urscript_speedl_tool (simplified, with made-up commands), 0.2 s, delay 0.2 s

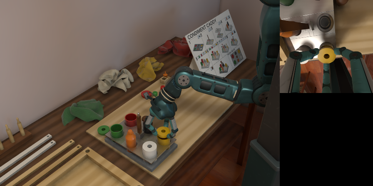R 51 784 832, 0 100 0, 98 0 19, 43, tips 0 -30 151, 27 15 152, -25 14 152. Base. Camera 887, -3 59 81, 100 5 0

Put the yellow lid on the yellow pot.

speedl(in_tool([0.000, -0.002, 0.023, 0.00, 0.00, 0.00]), a=5)
rq_move(207)
set_thumb([0.000, 0.000, 0.000])
set_index([0.000, 0.000, 0.000])
set_middle([0.000, 0.000, 0.000])
set_base([0.000, 0.000, 0.00])
